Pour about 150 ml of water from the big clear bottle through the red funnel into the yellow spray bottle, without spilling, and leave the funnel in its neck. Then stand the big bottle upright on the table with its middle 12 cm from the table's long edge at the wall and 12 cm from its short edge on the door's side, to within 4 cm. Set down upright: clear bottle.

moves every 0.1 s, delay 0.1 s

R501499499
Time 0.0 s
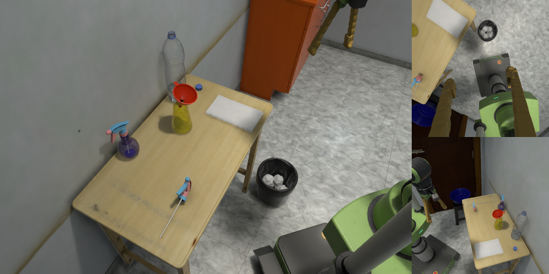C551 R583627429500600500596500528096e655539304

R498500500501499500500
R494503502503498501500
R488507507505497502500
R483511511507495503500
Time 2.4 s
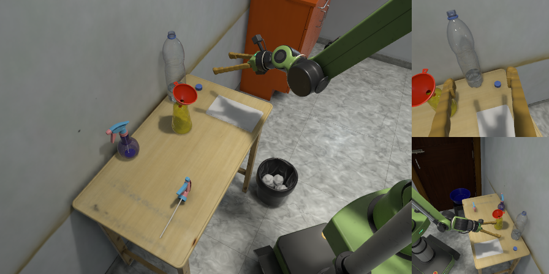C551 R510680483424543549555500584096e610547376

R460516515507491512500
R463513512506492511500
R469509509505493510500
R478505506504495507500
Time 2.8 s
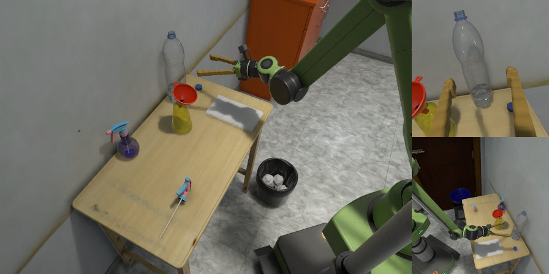C551 R494686489413524543544500590096e596562395

R487503504502497504500
R494500500
hold
hold
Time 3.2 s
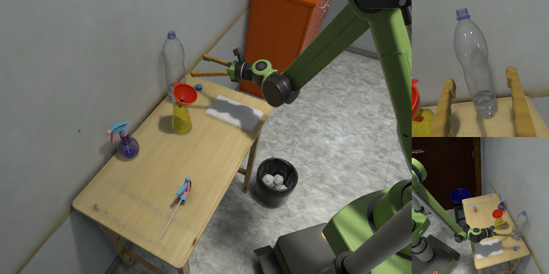C551 R489688491410518540541500591096e591569401

hold
hold
hold
R500498499
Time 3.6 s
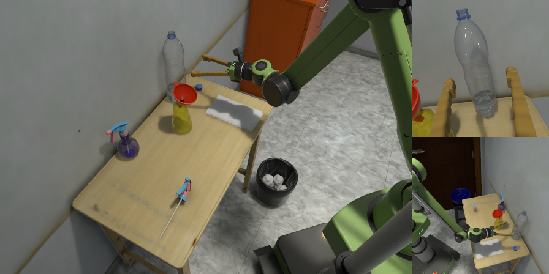C551 R489688491410518540541500591096e591569401

hold
hold
R500498499
hold
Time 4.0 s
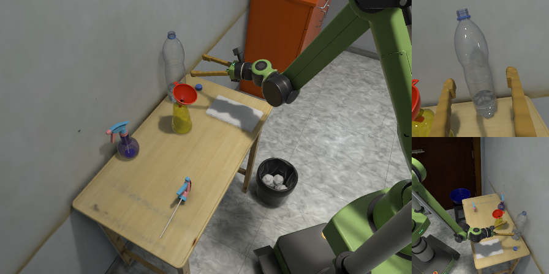C551 R489688491410518540541500591096e591569401

hold
R497500498
R493501497
R485502498
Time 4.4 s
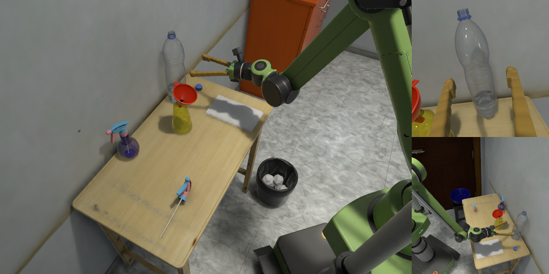C551 R488688490410518540541500591096e591569401

R478503501
R471505505
R469506509
R469505511
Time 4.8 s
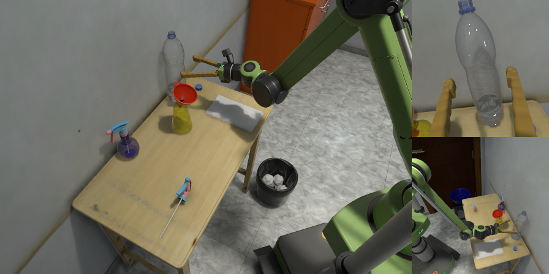C551 R477690492410518540541500591096e586572402

R471504511
R476503509
R482502507
R488501505
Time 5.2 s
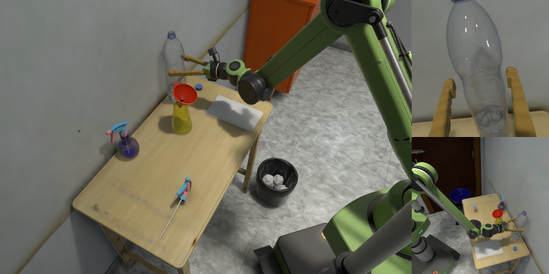C551 R465692497410518540541500591096e580578404

R492500503
hold
hold
R501499499
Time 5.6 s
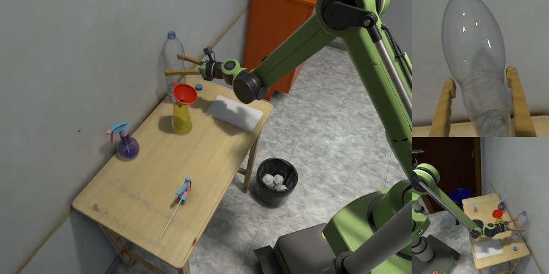C551 R462693498410518540541500591096e578580404

hold
R500499499501500501460
R500498499501500501460
R500499499500500500460
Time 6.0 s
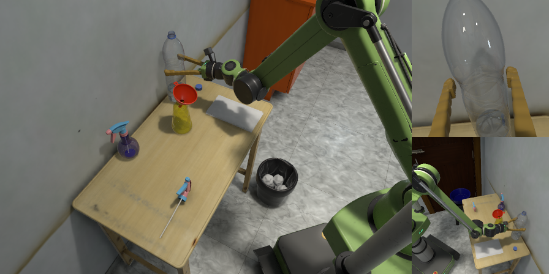C551 R462693498410517540541500591095e578580405

R501499499500500500460
R500499499500500500460
R500499499500500500490
R500499499500500500490
